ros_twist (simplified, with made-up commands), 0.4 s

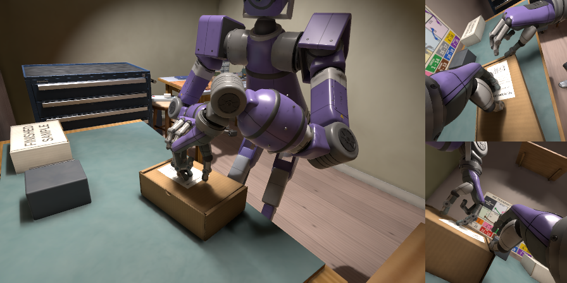R 445 -56 110, 81 -1 -59, 59 -5 81, 23, tips 14 27 125, 23 65 125, 6 64 125, -10 40 66. L 494 59 99, -4 15 -99, -21 96 16, 30, tips 15 -24 125, 23 -68 125, 6 -70 125, -10 -40 66. Base. Camera 893 386 419, -75 -53 -41, -59 80 5

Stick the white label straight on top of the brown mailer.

right_twist: {linear: {x: -0.005, y: -0.006, z: -0.013}, angular: {x: 0.00, y: 0.00, z: 0.00}}
right_gripper: {position: 0.024}
right_thumb: {thumb_x: 0.000, thumb_y: 0.002, thumb_z: 0.000}
right_index: {index_x: 0.000, index_y: 0.000, index_z: 0.000}
right_middle: {middle_x: 0.000, middle_y: 0.000, middle_z: 0.000}
right_ring: {ring_x: 0.000, ring_y: 0.000, ring_z: 0.000}
left_twist: {linear: {x: 0.025, y: 0.023, z: 0.009}, angular: {x: -0.12, y: -0.03, z: -0.11}}
left_gripper: {position: 0.036}
left_thumb: {thumb_x: 0.000, thumb_y: 0.000, thumb_z: 0.000}
left_index: {index_x: 0.000, index_y: -0.003, index_z: 0.000}
left_middle: {middle_x: 0.000, middle_y: 0.000, middle_z: 0.000}
left_ring: {ring_x: 0.000, ring_y: 0.000, ring_z: 0.000}
cmd_vel: {linear: {x: 0.000, y: 0.000}, angular: {z: 0.000}}
